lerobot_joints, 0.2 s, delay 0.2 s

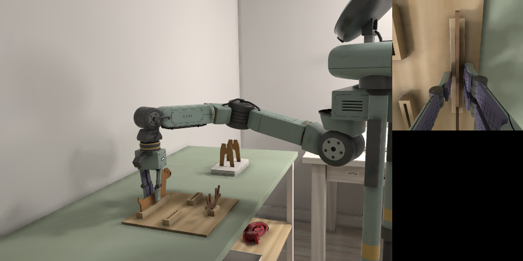R joints 6 103 -89 82 -78 93 -27, 699 340 52, 0 0 -100, 98 22 0, 18. Torso joints 571. Base. Camera -103 1152 452, 60 -78 -17, -80 -60 -4
{"j1.pos": 5.9, "j2.pos": 102.8, "j3.pos": -88.5, "j4.pos": 81.6, "j5.pos": -77.7, "j6.pos": 93.2, "j7.pos": -26.6, "grip.pos": 15, "t1.pos": 571.4, "forward.pos": 0.0, "left.pos": 0.0, "turn_left.pos": 0.0}

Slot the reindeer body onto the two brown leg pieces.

{"j1.pos": 5.9, "j2.pos": 102.7, "j3.pos": -88.7, "j4.pos": 81.7, "j5.pos": -77.8, "j6.pos": 93.0, "j7.pos": -26.6, "grip.pos": 0, "t1.pos": 571.4, "forward.pos": -0.1, "left.pos": 0.1, "turn_left.pos": 0.0}
